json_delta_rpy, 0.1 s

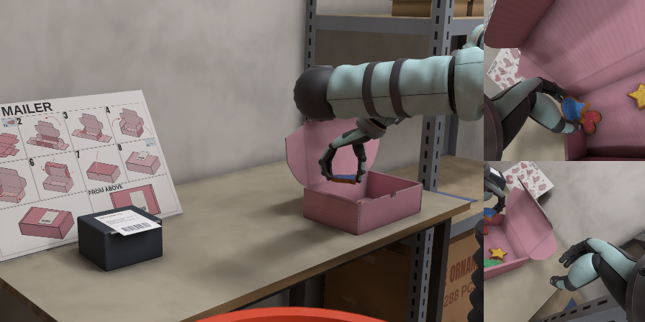R 511 -235 230, 15 16 -98, 89 41 20, 29, tips 13 18 104, 18 60 105, 3 60 105. L 507 58 106, 0 0 -100, -91 -42 0, 49, tips 12 -9 104, 18 -70 105, 4 -70 105. Base. Camera -323 1104 471, 72 -65 -25, -67 -74 1

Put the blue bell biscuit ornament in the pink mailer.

{"left": {"position": {"x": -4.1, "y": -17.7, "z": -11.8}, "grip": 0.42}}
